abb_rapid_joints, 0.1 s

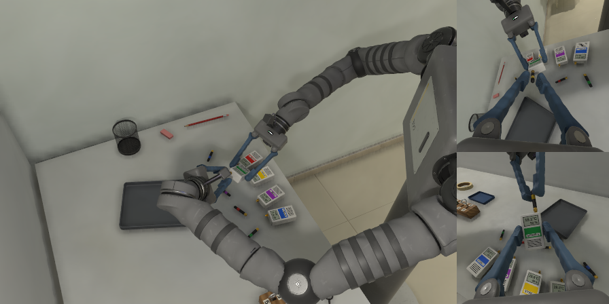R joints 34 42 -59 114 -142 34 -17, 532 -7 136, 50 76 -42, 87 -46 19, 44. L joints 61 29 -58 68 -98 102 -161, 573 63 184, -27 -76 -59, -47 64 -61, 16. Camera 407 789 1170, 13 -63 -76, -98 -20 0
T_ROB_R: MoveAbsJ [34.0,42.3,-58.8,114.0,-141.8,34.2,-17.0], vmax, fine, tool0;
T_ROB_R: g_MoveTo 43.5;
T_ROB_L: MoveAbsJ [60.9,29.0,-57.8,67.6,-98.2,101.8,-160.7], vmax, fine, tool0;
T_ROB_L: g_MoveTo 16.2;

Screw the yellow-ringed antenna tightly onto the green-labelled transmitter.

T_ROB_R: g_MoveTo 35.1;
T_ROB_L: MoveAbsJ [60.6,28.9,-57.2,67.7,-98.8,102.1,-133.3], vmax, fine, tool0;
